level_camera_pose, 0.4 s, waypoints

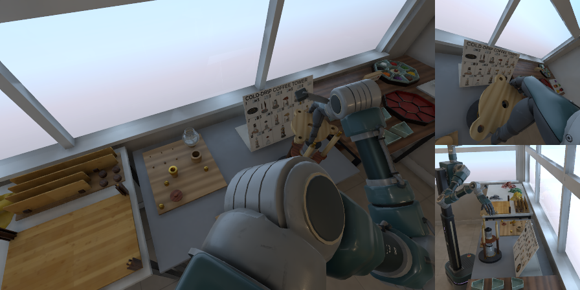R 308 464 429, 0 100 0, 31 0 95, 96, tips 14 -17 121, 22 113 121, 5 110 124, -12 105 121, -27 100 105. Base. Head -61 53. Camera 844, 0 80 60, 100 0 0
R577616357500600500531500595096t500500500i500500500m500500500r500500500l500500500 B500500500 E500500

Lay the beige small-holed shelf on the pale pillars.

R594622364500600500516500599096t497521503i498480505m499489501r502494501l500503499 E501500
